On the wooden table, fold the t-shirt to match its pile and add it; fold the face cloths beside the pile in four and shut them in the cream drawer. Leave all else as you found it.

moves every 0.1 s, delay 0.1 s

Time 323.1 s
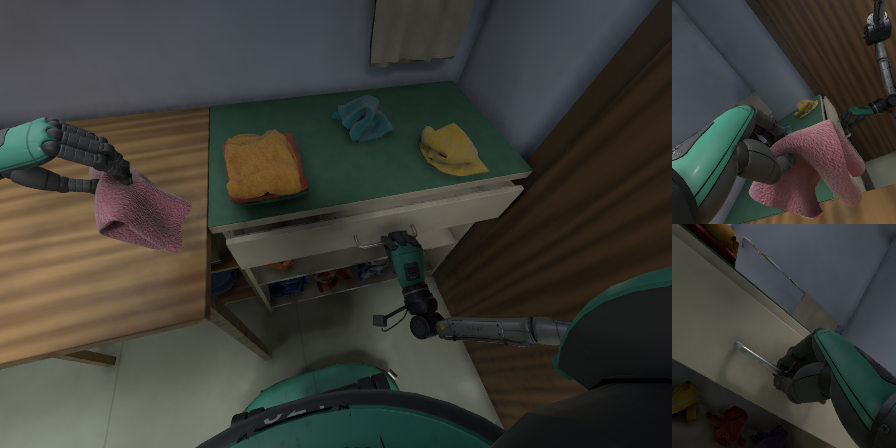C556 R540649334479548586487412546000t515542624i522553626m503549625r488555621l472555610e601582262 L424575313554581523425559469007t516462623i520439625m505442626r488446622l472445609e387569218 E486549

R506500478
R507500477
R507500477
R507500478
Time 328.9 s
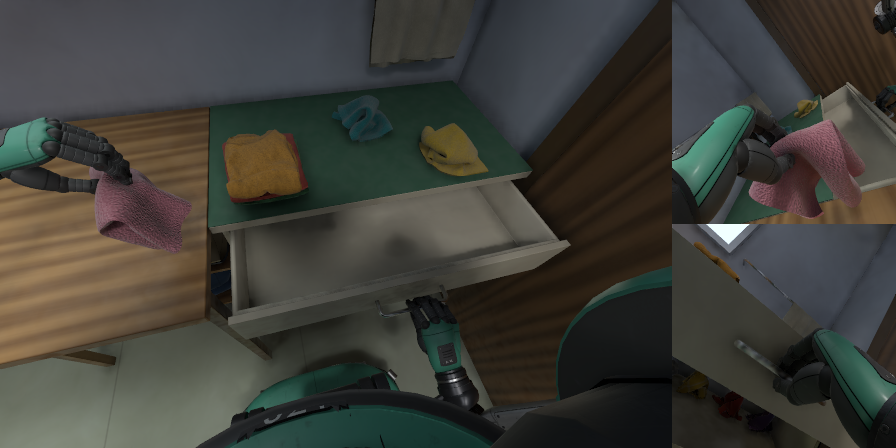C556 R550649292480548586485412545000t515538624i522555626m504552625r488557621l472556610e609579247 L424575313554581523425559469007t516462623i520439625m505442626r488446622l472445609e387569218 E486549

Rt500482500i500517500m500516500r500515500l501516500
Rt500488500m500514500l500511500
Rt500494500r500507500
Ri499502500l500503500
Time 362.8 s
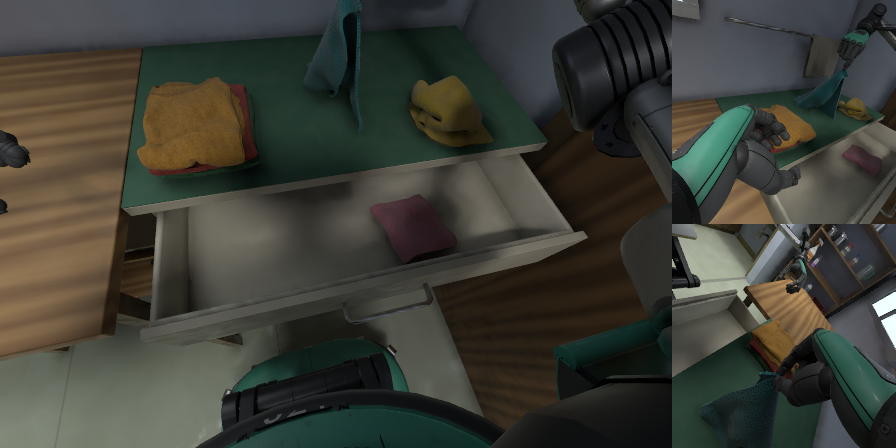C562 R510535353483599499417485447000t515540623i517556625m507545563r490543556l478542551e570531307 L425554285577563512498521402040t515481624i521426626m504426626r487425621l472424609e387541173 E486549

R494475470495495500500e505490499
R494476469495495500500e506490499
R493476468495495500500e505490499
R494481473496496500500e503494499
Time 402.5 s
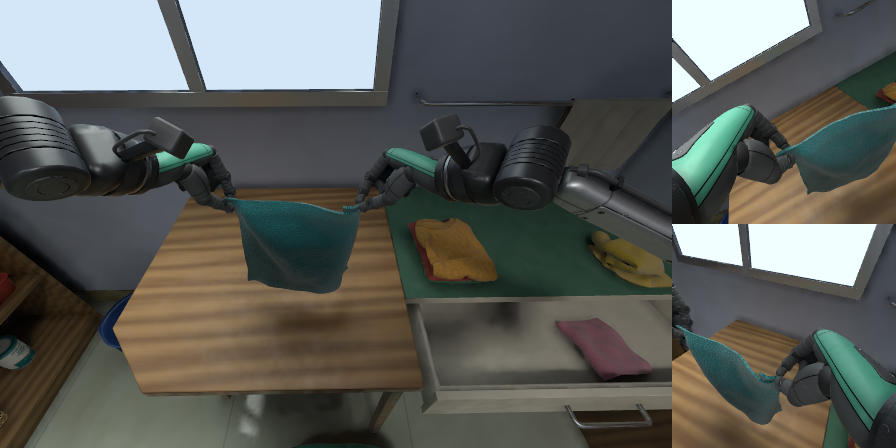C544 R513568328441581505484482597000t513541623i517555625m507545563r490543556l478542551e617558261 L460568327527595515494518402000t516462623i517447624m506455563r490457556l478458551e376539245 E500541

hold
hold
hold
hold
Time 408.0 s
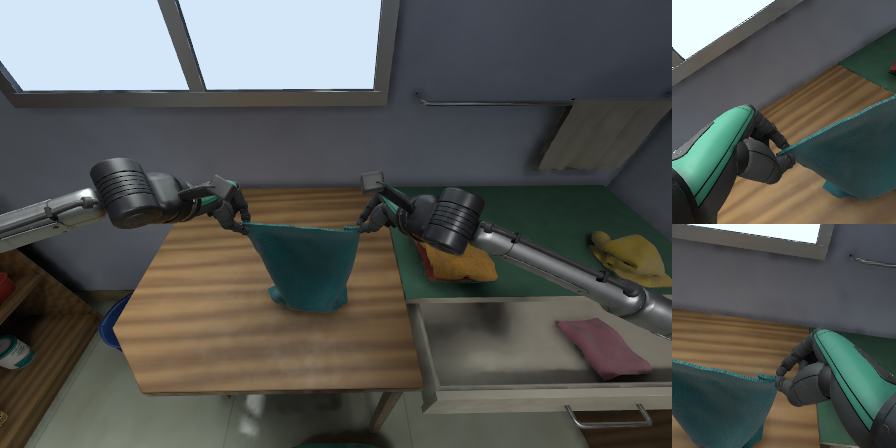C544 R515592339452585519519489597000t513541623i517555625m507545563r490543556l478542551e608570265 L458592338522597510493512401000t516462623i517447624m506455563r490457556l478458551e380546253 E500541

R497512517499499499500 L496513516
R497512517499498499500 L497512517499499500500
R498512517 L498512517499499501500
R498512517499499500500 L498512517499499501500
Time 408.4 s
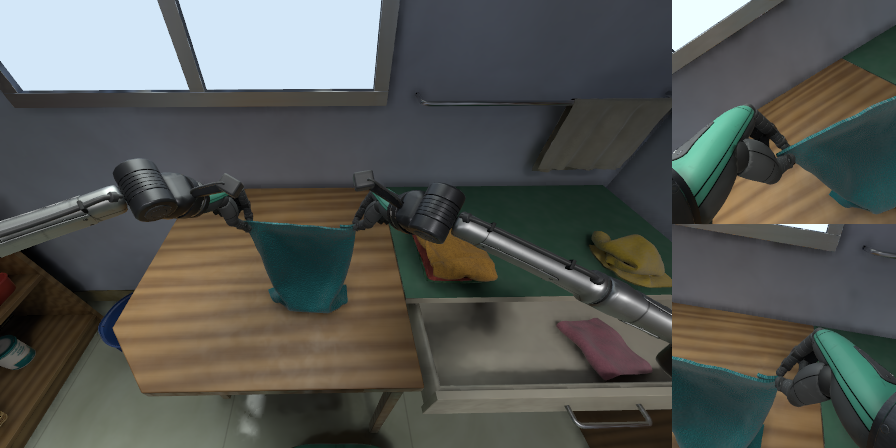C544 R513598347453587516517491598000t513541623i517555625m507545563r490543556l478542551e604571268 L457597345522597508494509401000t516462623i517447624m506455563r490457556l478458551e382549257 E500541

R498513517498499499500e492499508 L498513517499500500500
R498513517498499499500 L498513517499500500500
R499513516499499499500 L498513517499500500500
R499513516499499500500 L499513516
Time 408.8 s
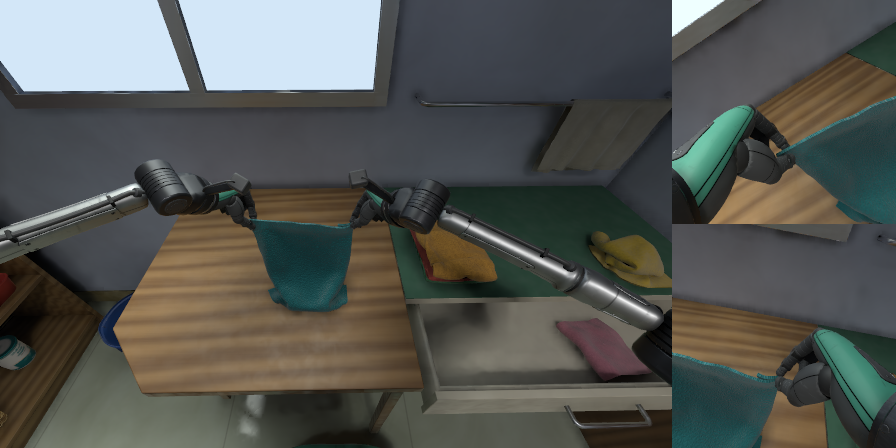C544 R512604354453587513515494599000t513541623i517555625m507545563r490543556l478542551e600572272 L456604353521598505495507400000t516462623i517447624m506455563r490457556l478458551e386552262 E500541

R500512517499499500500 L500513516499499500500
R500513516499499500500 L500513516
R500513516 L499513516499500500500
R499513516499499499500 L499513516
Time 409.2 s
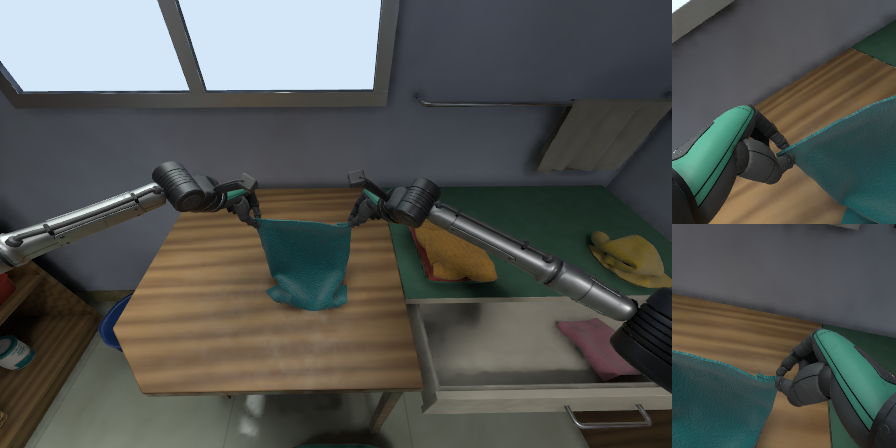C544 R512610361453588510513495599000t513541623i517555625m507545563r490543556l478542551e596573274 L456610360521598504495505400000t516462623i517447624m506455563r490457556l478458551e390555267 E500541

R499513516499499499500 L499512516e509502511
R500510513 L499510513500500500500
R500507509500500500500 L500507509
R500503505 L500504504
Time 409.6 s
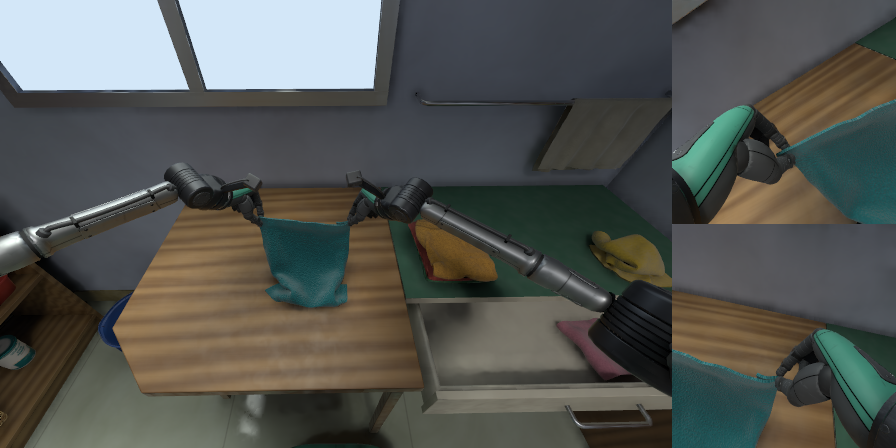C545 R512615367454588509512496599000t513541623i517555625m507545563r490543556l478542551e592573277 L455614366521598503494504400000t516462623i517447624m506455563r490457556l478458551e394556271 E500541

R500501501500500500500 L500501501500499500500
hold
hold
hold
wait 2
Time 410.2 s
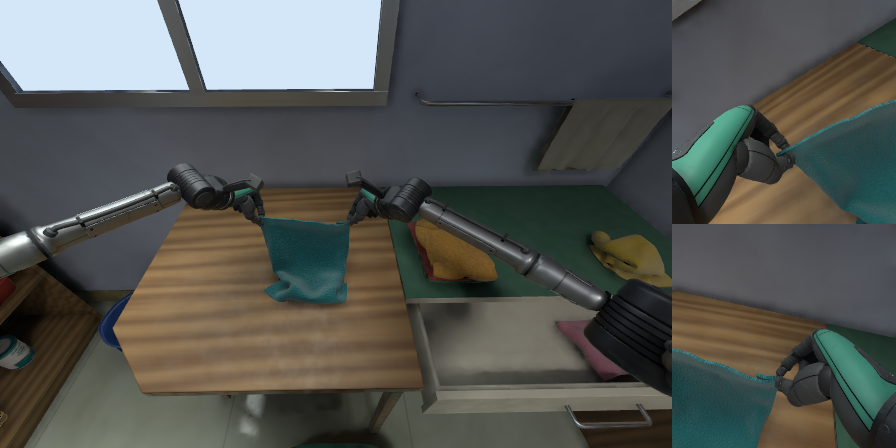C544 R512615368454588509512497599000t513541623i517555625m507545563r490543556l478542551e591574277 L455615367521598503495504400000t516462623i517447624m506455563r490457556l478458551e395557272 E500541

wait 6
R500496504502500500500 L500496504501500500500
R501492508504500499500 L500493508503500500500
R500490513505500499500 L500490513505500500500
R500490516506500500500 L499490516507500500500
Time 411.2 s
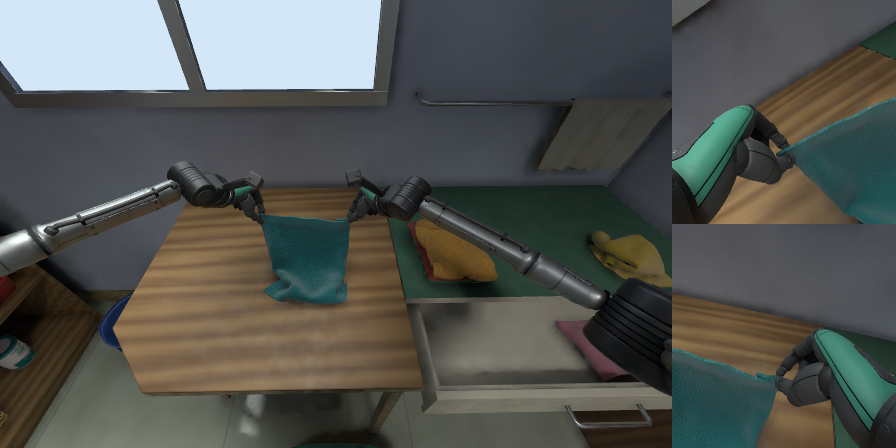C544 R512614370454588511512494599000t513541623i517555625m507545563r490543556l478542551e590573278 L455614369521598505495506400000t516462623i517447624m506455563r490457556l478458551e395557272 E500541

R500491517507500499500 L499491517507500500500
R500493518507500499500e494496506 L499493518507500500500
R500494519506500499500 L500493519507500500500
R500494519506500500500i506468481 L499494519506500500500
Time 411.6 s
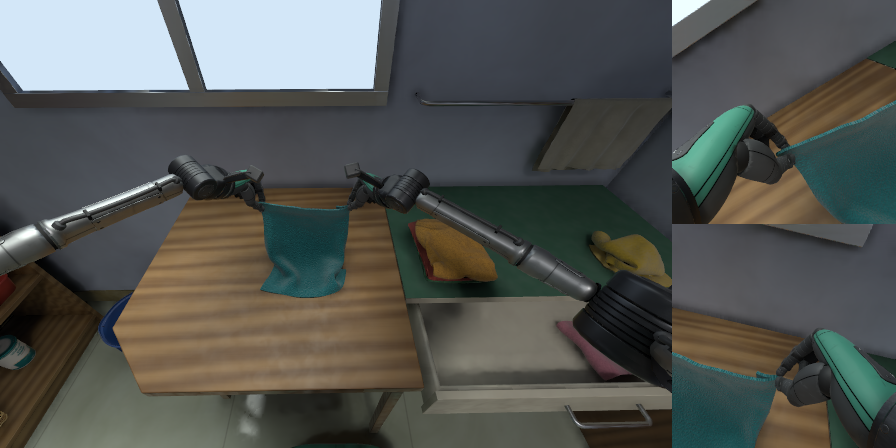C544 R512610377455587519511484598000t513541623i517555625m507545563r490543556l478542551e588572280 L455610376521597514495515401000t516462623i517447624m506455563r490457556l478458551e397557274 E500541

R499496519506501500500 L500496519506500500500
R499497519506501499500 L500497519506500500500
R500498516505500499500 L500498515505500499500
R500498511504500500500 L499498511504500499500
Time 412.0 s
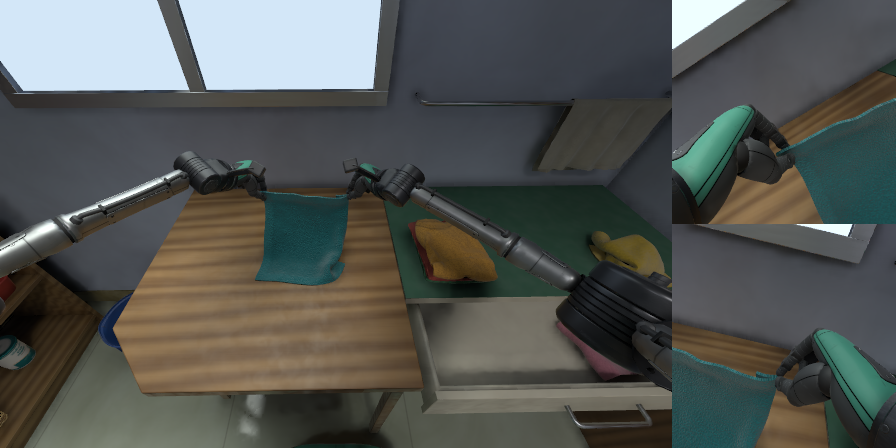C544 R512608386456586527512476596000t513541623i517555625m507545563r490543556l478542551e583572283 L455608385521595522495524403000t516462623i517447624m506455563r490457556l478458551e401558277 E500541

R500499505 L500499506
hold
R501500500
hold
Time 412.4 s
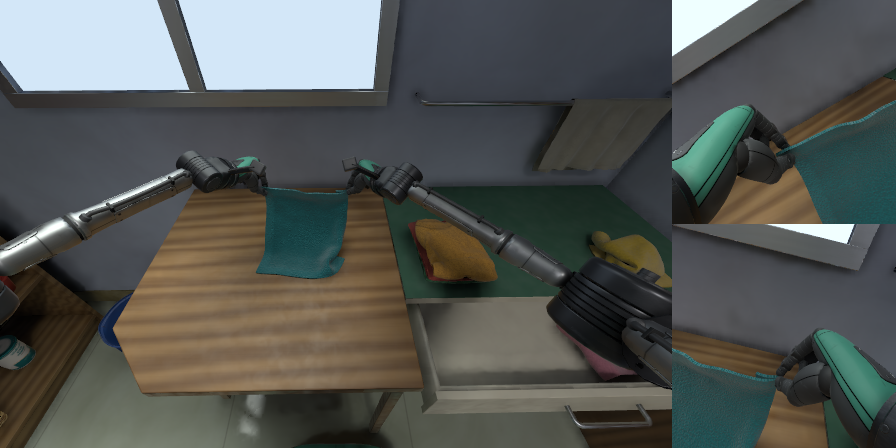C544 R512608389456585529511473596000t513541623i517555625m507545563r490543556l478542551e581571284 L455608388522594525495527404000t516462623i517447624m506455563r490457556l478458551e402559278 E500541

hold
hold
hold
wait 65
R500494496 L500494496
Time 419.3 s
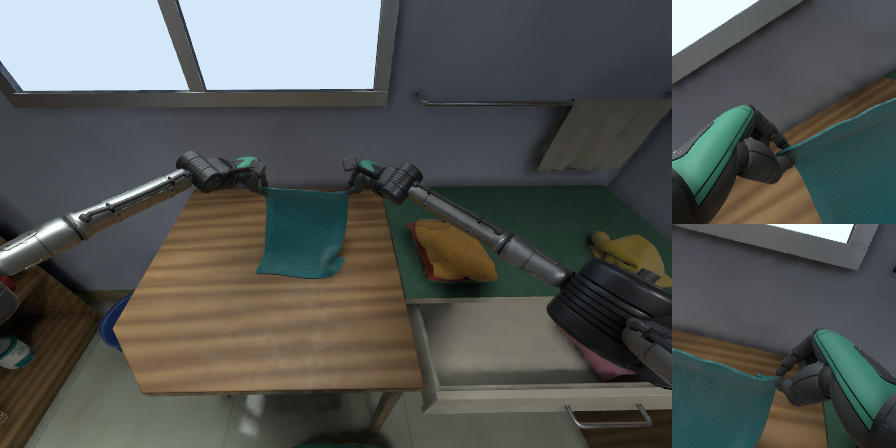C544 R512608389456585529512473596000t513541623i517555625m507545563r490543556l478542551e581572284 L455608388522594525495527404000t516462623i517447624m506455563r490457556l478458551e402559278 E500541

R500488493 L500488493
R501482489500501501500 L500482489
R501480486499501501500 L501480486499500501500
R501480484499501501500e514494497 L501479485
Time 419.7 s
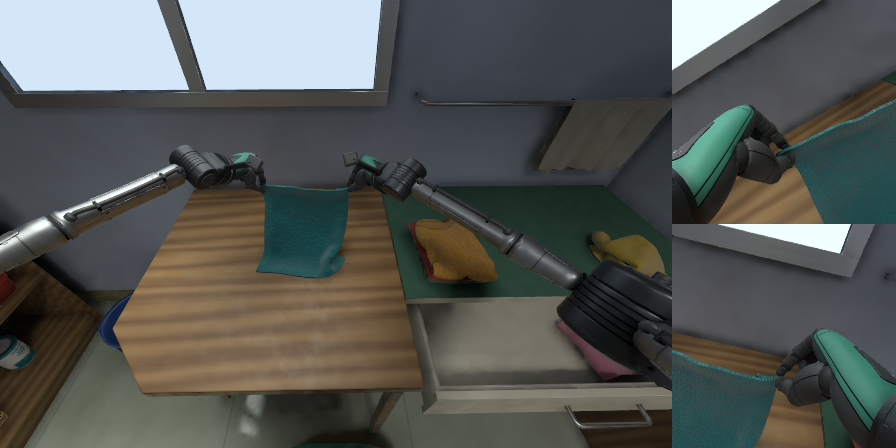C544 R512602386456585530513473595000t513541623i517555625m507545563r490543556l478542551e584571282 L455602385522594525495527404000t516462623i517447624m506455563r490457556l478458551e400557276 E500541

R501480484499501501500 L501480485499500500500
R501481484499500501500 L502481484
R501482484499500502500 L502482484498500500500e490489493
R502482483499501502500 L501482483
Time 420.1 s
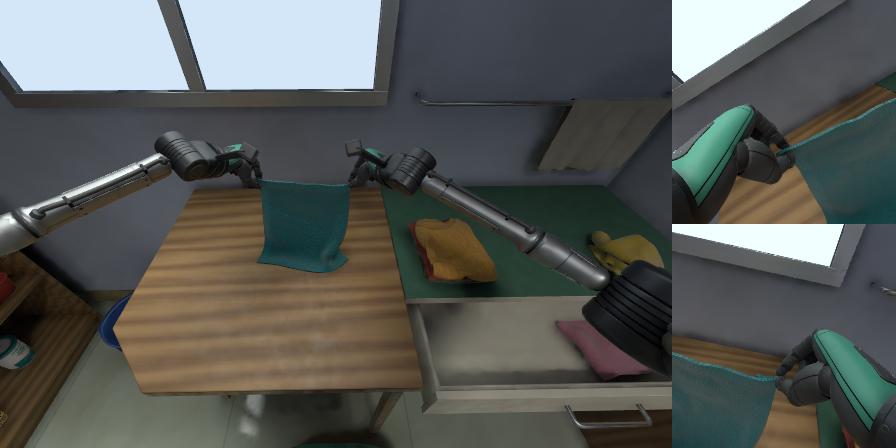C544 R512594379455584529514474596000t513541623i517555625m507545563r490543556l478542551e590569281 L455594378521595524495526404000t516462623i517447624m506455563r490457556l478458551e395554273 E500541

R502483482498502501500 L502482482
R502484481498502501500 L503483481499500500500
R502482481499502501500 L502483481498501500500
R503483480499502501500 L503483480
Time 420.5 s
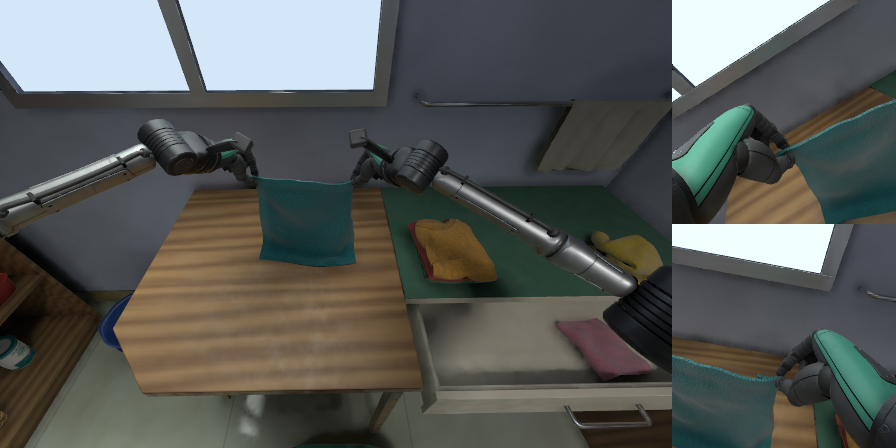C544 R513587371454584529518476596000t513541623i517555625m507545563r490543556l478542551e594569278 L456587370521595523495524403000t516462623i517447624m506455563r490457556l478458551e391551270 E500541

R503484479499502501500 L503483479
R504486478499502501500 L503486478499500500500
R503488478499502501500 L504488478498501500500
R503491478499502501500 L504491478498501500500
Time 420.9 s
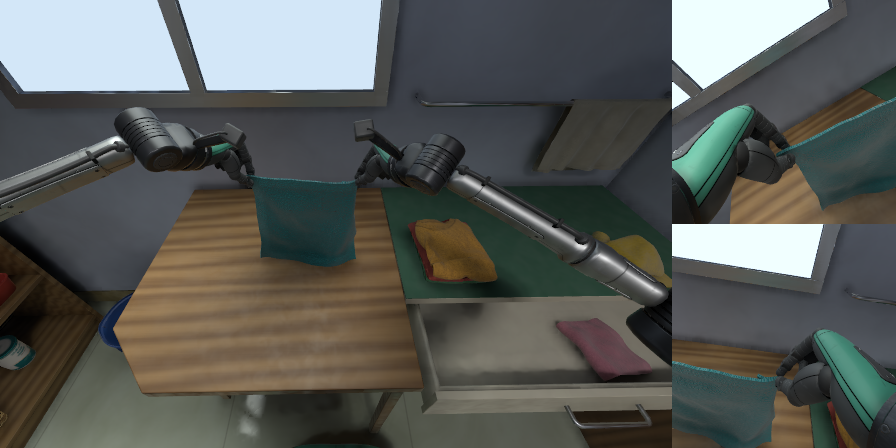C544 R515580362453583530521478595000t513542623i517555625m507545563r490543556l478542551e599568276 L457580361521595521494523403000t516462623i517447624m506455563r490457556l478458551e387548265 E500541

R504494478499502501500e511497493 L503494478
R504497477 L504498478499500500500
R504499477499501501500 L504499477498500500500
R504499476498501501500 L504498477
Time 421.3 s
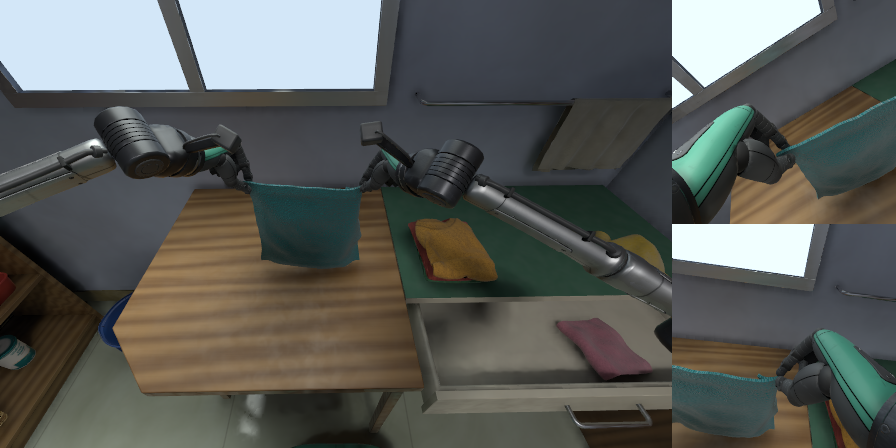C545 R516578352453583531524479595000t513542623i517555625m507545563r490543556l478542551e603567272 L459578351522596520494521402000t516462623i517447624m506455563r490457556l478458551e384546261 E500541

R504499476498501501500 L504498476e493493489
R504499476499501501500 L504499476499500500500
R504499475499501500500t507531484 L504500475498501500500
R505500475499502500500 L505500475
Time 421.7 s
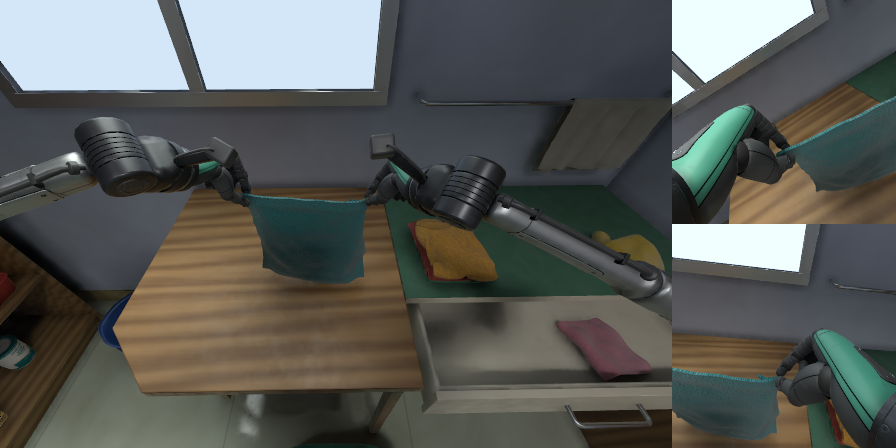C544 R518578342452583530526481595000t513542623i517555625m507545563r490543556l478542551e608567267 L461578341521596518494520402000t516462623i517447624m506455563r490457556l478458551e381544256 E500541

R504500476 L504499476499500500500
R503500479499501501500 L504499480
R503499485e507495494 L503500485499500500500
R502500493499500500500 L501500492
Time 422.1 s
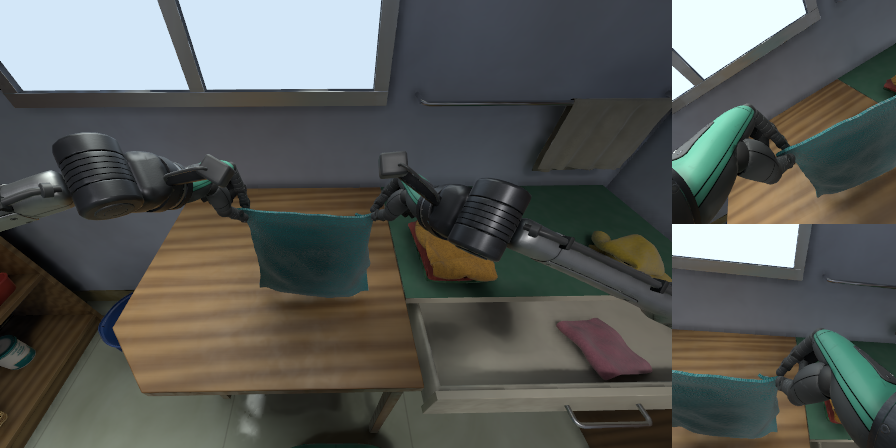C544 R520577332452582530529482594000t513542623i517555625m507545563r490543556l478542551e611567263 L463577331522596517494519402000t516462623i517447624m506455563r490457556l478458551e379543252 E500541

L500500498
R499500500
hold
hold
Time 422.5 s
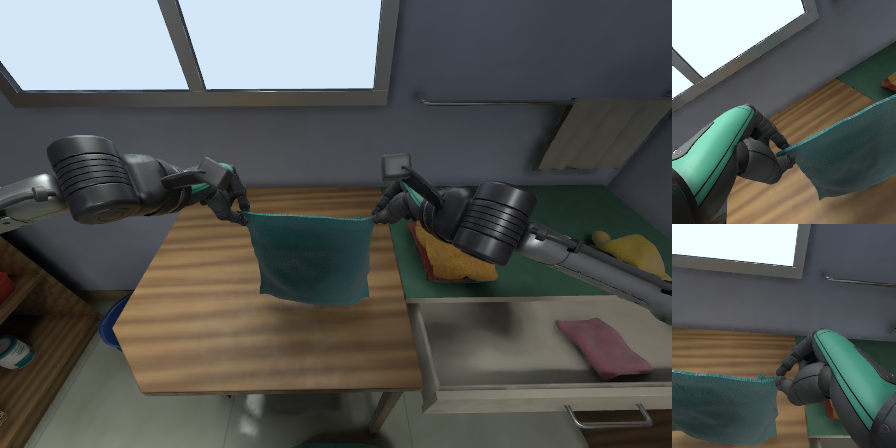C545 R520577331452583530529482594000t513542623i517555625m507545563r490543556l478542551e613566262 L463578330522596516494518402000t516462623i517447624m506455563r490457556l478458551e378542251 E500541

hold
hold
hold
hold
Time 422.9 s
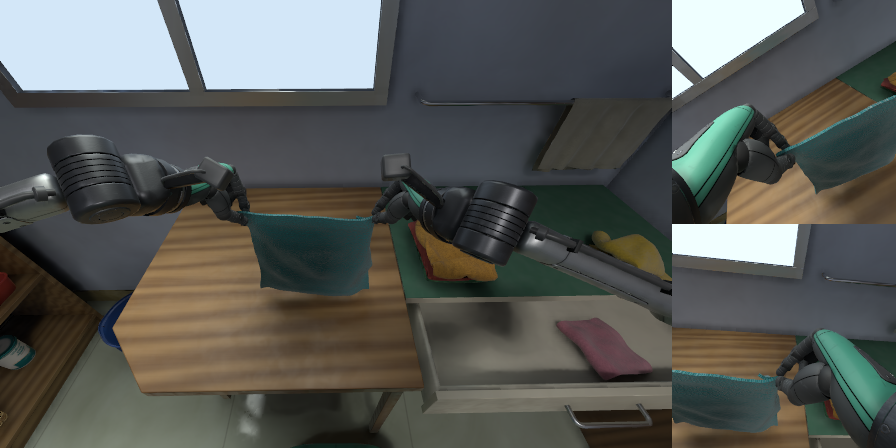C545 R520577331452583530529482594000t513542623i517555625m507545563r490543556l478542551e612566262 L463577330522596516494518402000t516462623i517447624m506455563r490457556l478458551e378542251 E500541

hold
hold
hold
hold
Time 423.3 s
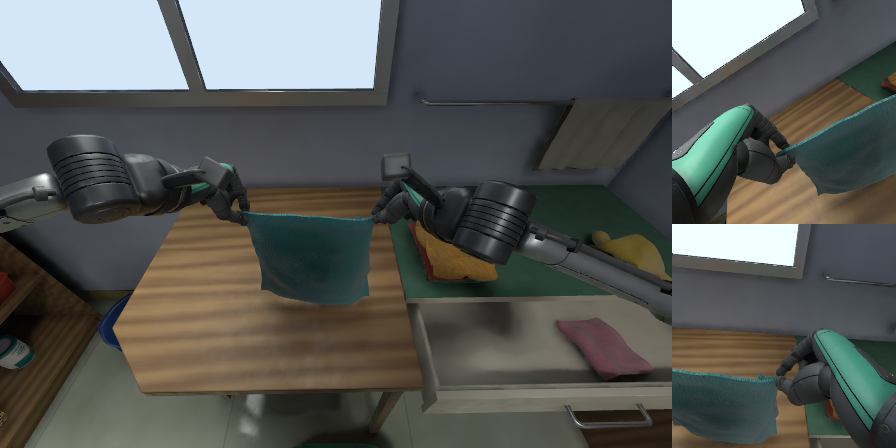C545 R520577331452583530529482594000t513542623i517555625m507545563r490543556l478542551e612566262 L463577330522596516494518402000t516462623i517447624m506455563r490457556l478458551e378542251 E500541

hold
hold
hold
hold
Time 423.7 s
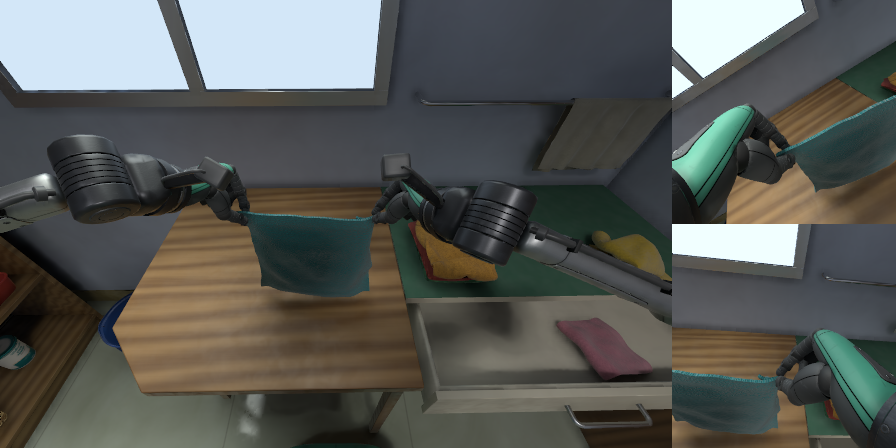C545 R520577331452583530529482594000t513542623i517555625m507545563r490543556l478542551e612566262 L463577330522596516494518402000t516462623i517447624m506455563r490457556l478458551e378542251 E500541

hold
hold
hold
R500504501 L499504502
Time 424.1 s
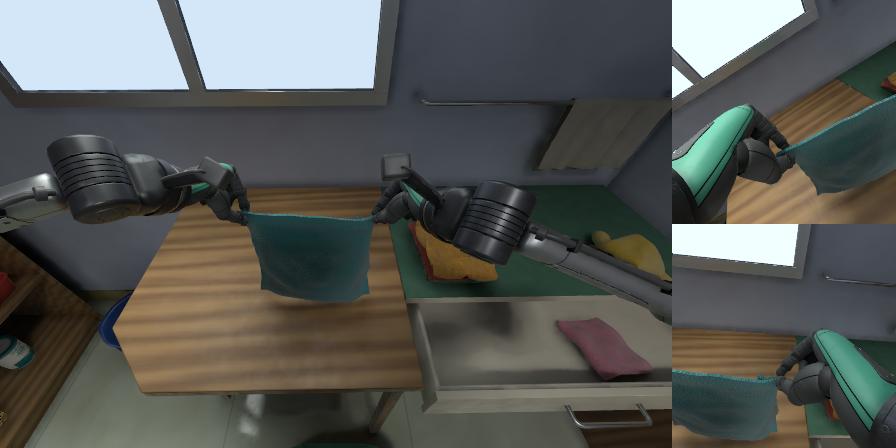C545 R520577331452583530529482594000t512542623i517555625m507545563r490543556l478542551e612566262 L463577330522596516494518402000t516462623i517447624m506455563r490457556l478458551e378543251 E500541

R499510503 L499509504
R498513506 L499513506
R497513508 L498513507499500500500
R496510509 L496510509
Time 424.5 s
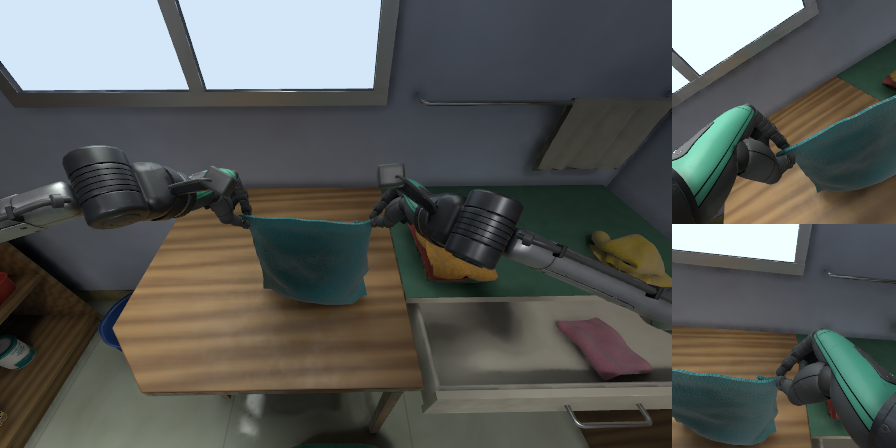C545 R519582333452583530528482594000t512542623i517555625m507545563r490543556l478542551e612567262 L462582332522596516493518402000t516462623i517447624m506455563r490457556l478458551e379544251 E500541

R496507510 L496507511
R495503512 L495504512
R494502514 L494502513
R493501515 L493501515
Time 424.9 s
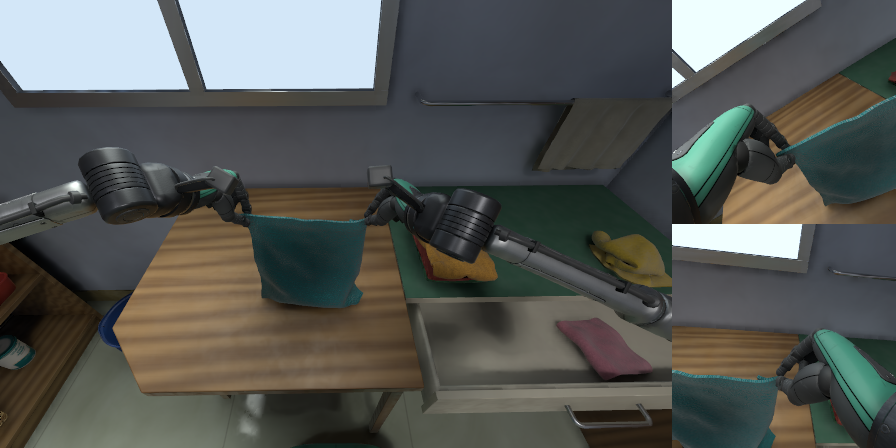C545 R517584338452583530528482594000t512542623i517555625m507545563r490543556l478542551e609569263 L460585337521597515494517402000t516462623i517447624m506455563r490457556l478458551e380545253 E500541

R493501516 L493501517
R494501516 L494501517
R495502516e492499509 L494501516
R495502516 L495501515
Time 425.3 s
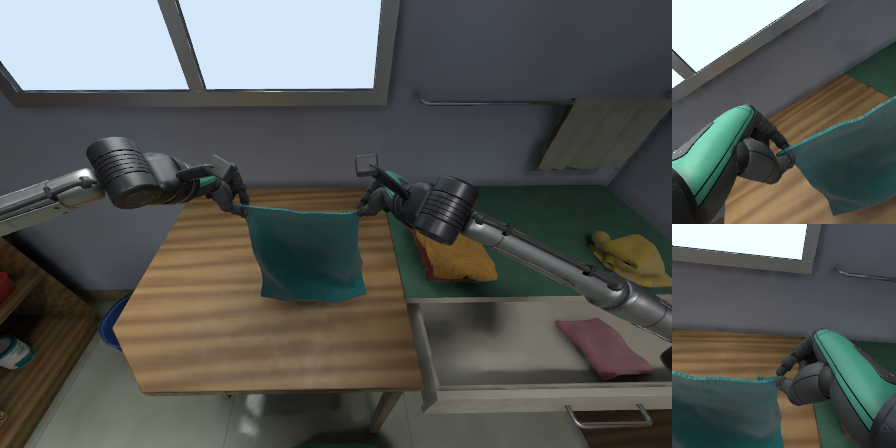C545 R515585345452583530528483594000t512542623i517555625m507545563r490543556l478542551e605571267 L457585344522596515493517402000t516462623i517447624m506455563r490457556l478458551e381546255 E500541

R495501516 L496502515
R496502515 L496502515
R497501515 L495502516e503499507
R497502516 L496502516
